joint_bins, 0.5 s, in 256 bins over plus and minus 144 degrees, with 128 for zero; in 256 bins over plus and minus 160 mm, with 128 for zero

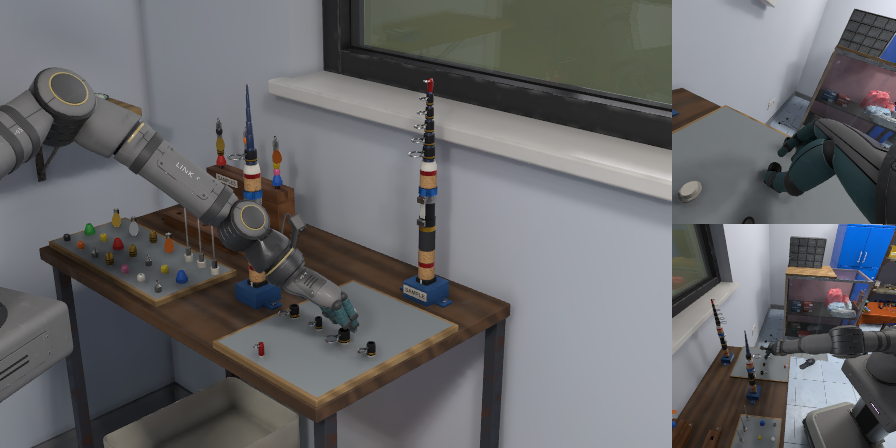R joints -8 74 -48 90 12 9 105, 496 -341 47, 44 -17 -88, -35 -94 0, 14, tips 13 20 104, 13 58 105, 5 36 63. Torso joints 563. Base. Camera -677 -905 748, 83 41 -38, 43 -90 -2

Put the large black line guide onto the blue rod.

128 130 128 127 129 128 129 45 128 128 128 128 128 128 128 128 128 128 128 128 128
